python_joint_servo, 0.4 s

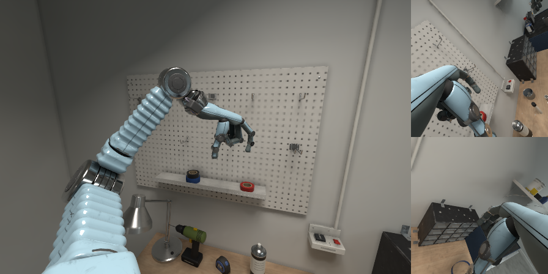R joints 97 32 -60 83 -126 89 -114, 614 45 1489, 0 0 -100, 100 0 0, 108, tips 16 23 126, 25 155 127, 7 155 127, -11 156 122, -28 156 103. L joints -19 88 69 104 94 -91 5, 344 476 1560, 2 6 -100, -100 5 -2, 58, tips 16 -32 128, 16 -143 127, 7 -69 82, -9 -63 72, -21 -61 63. Torso joints 697. Camera 53 83 1709, 45 87 -22, 89 -46 0
right.servo_j([1.692, 0.565, -1.040, 1.442, -2.200, 1.548, -1.983])
right.gripper.move(0.108)
right.move_thumb(0.016, 0.023, 0.126)
right.move_index(0.025, 0.155, 0.127)
right.move_middle(0.007, 0.155, 0.127)
right.move_ring(-0.011, 0.156, 0.122)
right.move_little(-0.028, 0.156, 0.103)
left.servo_j([-0.337, 1.536, 1.213, 1.807, 1.647, -1.592, 0.079])
left.gripper.move(0.058)
left.move_thumb(0.016, -0.032, 0.128)
left.move_index(0.016, -0.143, 0.127)
left.move_middle(0.007, -0.069, 0.082)
left.move_ring(-0.009, -0.063, 0.072)
left.move_little(-0.021, -0.061, 0.063)
torso.move(0.697)

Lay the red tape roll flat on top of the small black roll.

left.servo_j([-0.328, 1.441, 0.979, 1.813, 1.548, -1.314, -0.280])
left.gripper.move(0.053)
left.move_thumb(0.016, -0.037, 0.127)
left.move_index(0.016, -0.141, 0.127)
left.move_little(-0.020, -0.060, 0.064)
